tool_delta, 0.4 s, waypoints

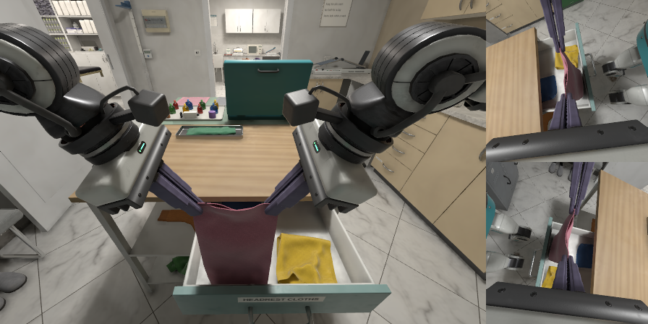R 55 253 229, -38 90 22, -1 -24 97, 3. L -89 253 228, 37 90 23, 1 24 -97, 3. Base. Head 0 34. Camera 1258, 0 56 83, 100 0 0

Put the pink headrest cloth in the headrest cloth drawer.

R454587615500498500498 L454413614501498500497 B500500500 E500501
